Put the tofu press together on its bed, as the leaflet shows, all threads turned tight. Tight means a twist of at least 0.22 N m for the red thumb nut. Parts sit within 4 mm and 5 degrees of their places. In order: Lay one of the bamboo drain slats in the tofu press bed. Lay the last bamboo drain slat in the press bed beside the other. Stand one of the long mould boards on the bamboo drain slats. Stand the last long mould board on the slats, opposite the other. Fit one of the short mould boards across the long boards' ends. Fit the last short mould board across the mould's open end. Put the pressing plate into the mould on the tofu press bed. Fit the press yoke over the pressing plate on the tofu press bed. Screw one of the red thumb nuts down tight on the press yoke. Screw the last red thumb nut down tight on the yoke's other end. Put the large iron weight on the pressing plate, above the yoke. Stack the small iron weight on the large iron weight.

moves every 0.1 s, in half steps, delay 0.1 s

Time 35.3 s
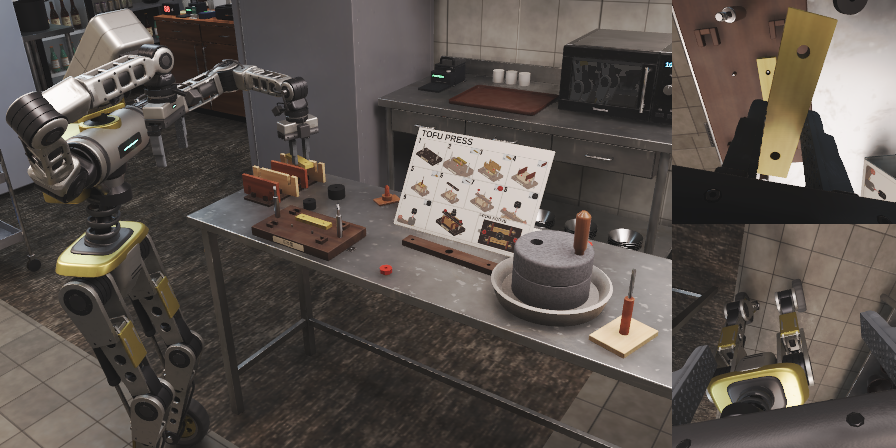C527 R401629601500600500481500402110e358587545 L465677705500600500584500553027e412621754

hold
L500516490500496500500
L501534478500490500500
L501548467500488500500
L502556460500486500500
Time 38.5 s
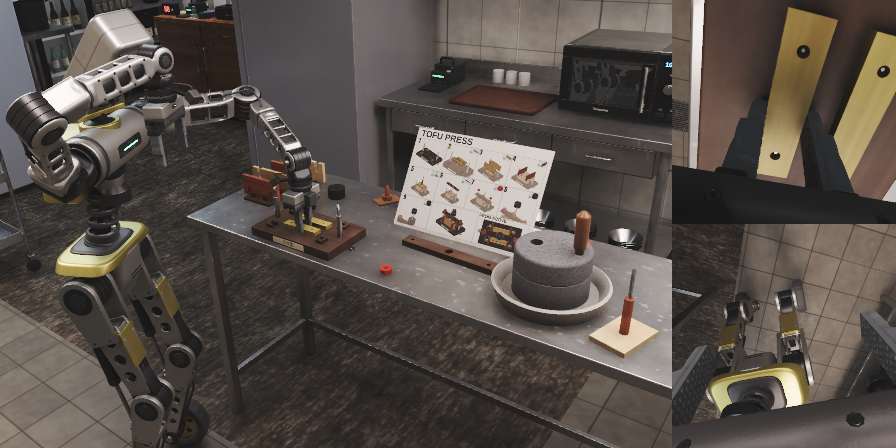C527 R401628601500600500481500402110e358587545 L465720680500600500562500578027e426638734

hold
L500502500500500500513
hold
hold
hold
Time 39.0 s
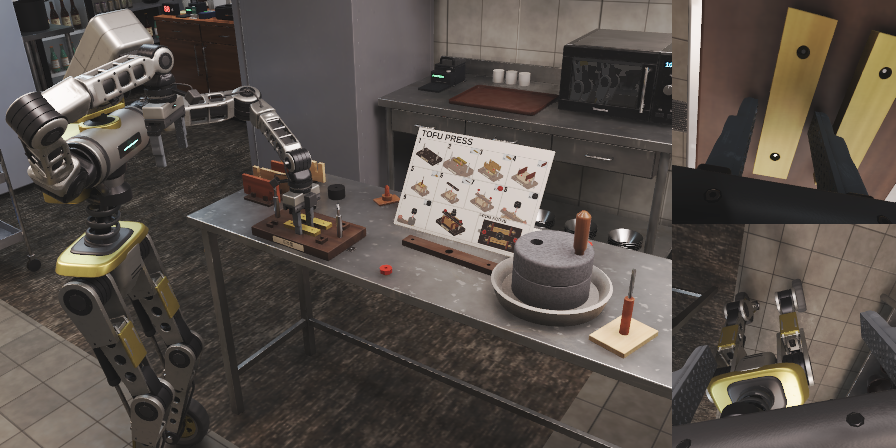C527 R401628601500600500481500402110e358587545 L466720680500600500562500578040e426638734

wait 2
L500492500
L500472500
L500456510
L501456535
L501468564
L501480586
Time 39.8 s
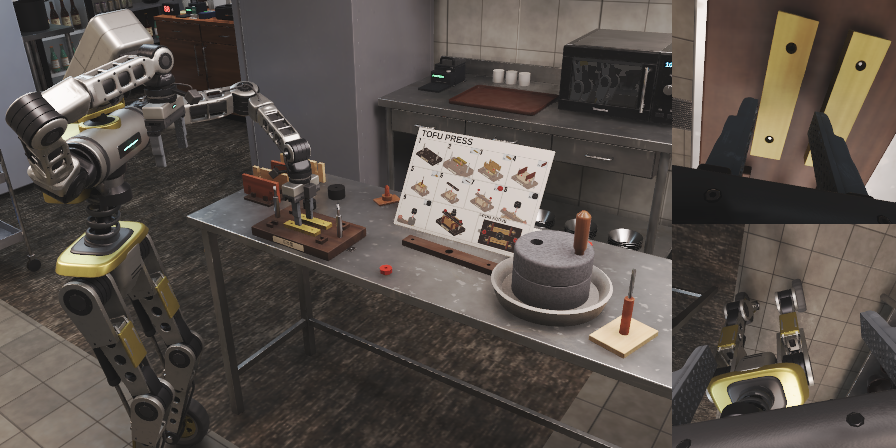C527 R401629601500600500481500402110e357587545 L466712685500600500562500578040e423633741

L500486598
L499488604
L501490604
L501490604e455494550
L501488604e456494544
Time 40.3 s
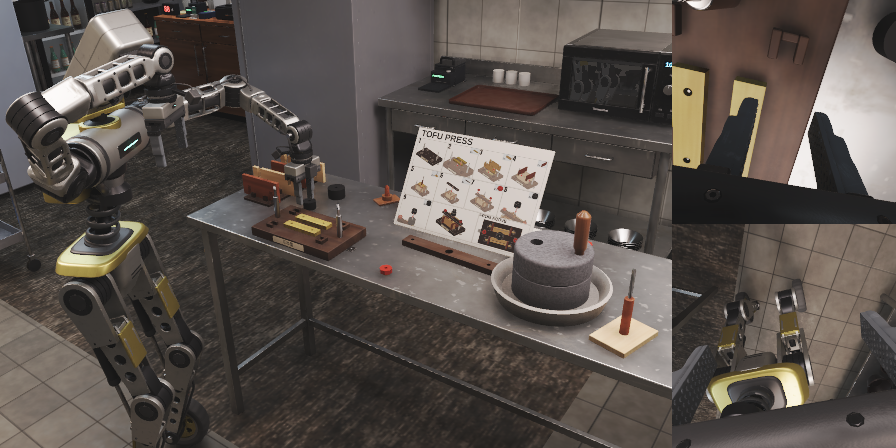C527 R401628601500600500481500402110e357586545 L466708712500600500562500578040e411633757

L501488604e457500540
L500490606e460504535
L500488606e463500529
L501488604
L501488604
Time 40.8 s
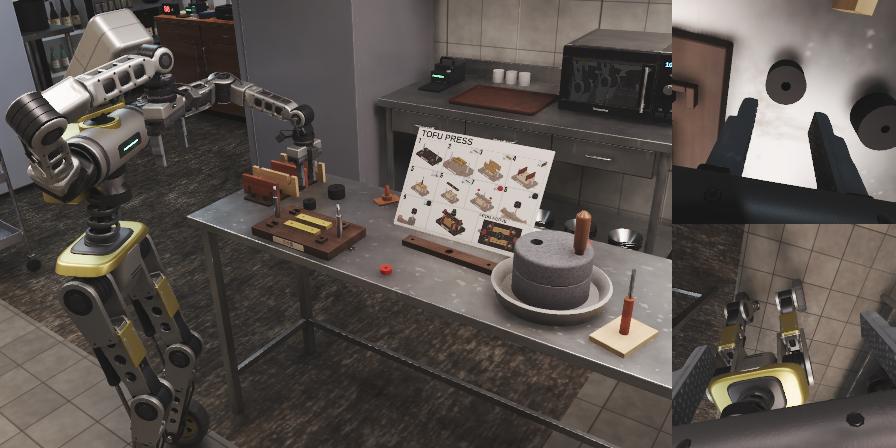C527 R401629601500600500481500402110e357587545 L466705741500600500562500578040e400633767

L501488602
L502490600
L501490596
L502490588
L500492580500502500500
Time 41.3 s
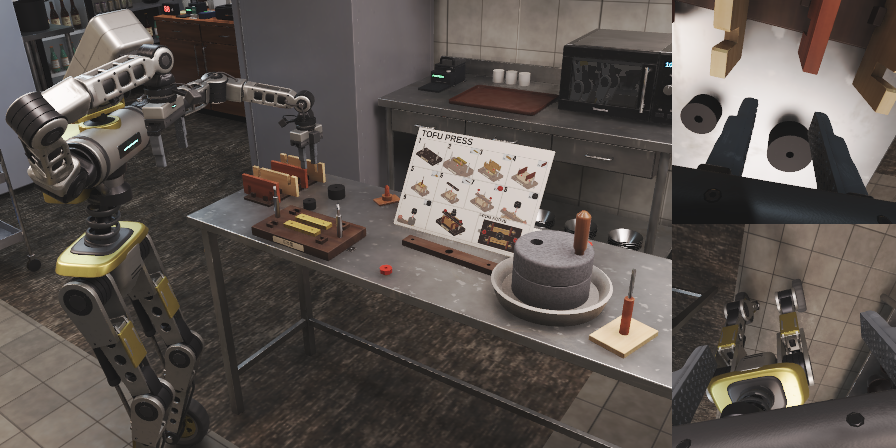C527 R401628601500600500481500402110e357587545 L467702771500600500562500578040e396634769

L500492571
L501492564
L501494553
L501496543
L501496535
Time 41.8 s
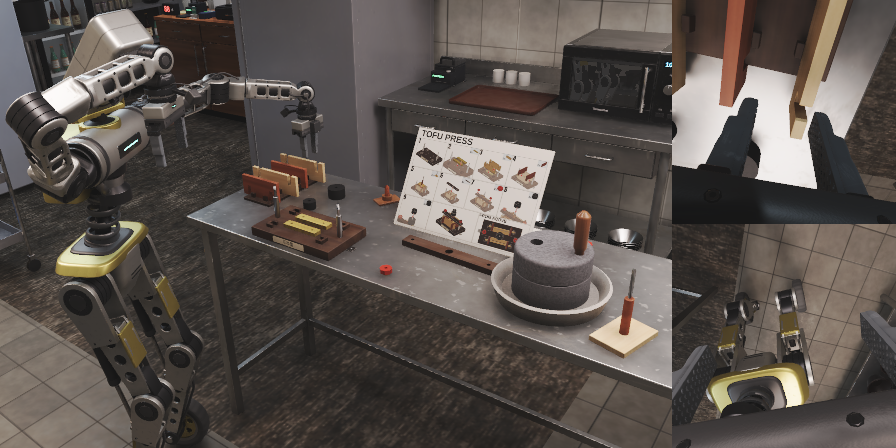C527 R401628601500600500481500402110e357587545 L467700786500600499563501578040e399635768

L501496527
hold
hold
hold
hold
